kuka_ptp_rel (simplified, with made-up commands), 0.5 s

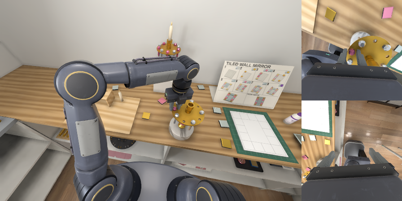R joints -3 -32 -27 87 -35 110 41, 118 -485 1192, 0 0 -100, -98 -21 0, 110. L joints -33 36 19 81 -24 81 77, 396 -63 1067, 0 0 -100, 34 -94 0, 29. Torso joints 493. Base. Head 8 49. Camera 48 9 1504, 65 9 -75, 14 -99 0

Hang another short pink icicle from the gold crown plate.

R: PTP_REL {A1 0.03, A2 -0.02, A3 0.10, A4 0.01, A5 0.01, A6 0.04, A7 0.06}
L: PTP_REL {A1 3.84, A2 -6.59, A3 -2.47, A4 2.81, A5 0.02, A6 1.03, A7 -0.73}
